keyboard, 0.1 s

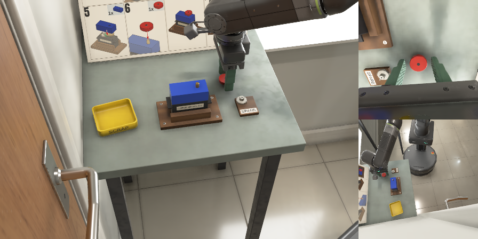R 100 721 763, 0 100 0, -15 0 99, 50. Camera 739, -1 75 66, 100 2 0

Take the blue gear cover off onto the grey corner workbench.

> r5
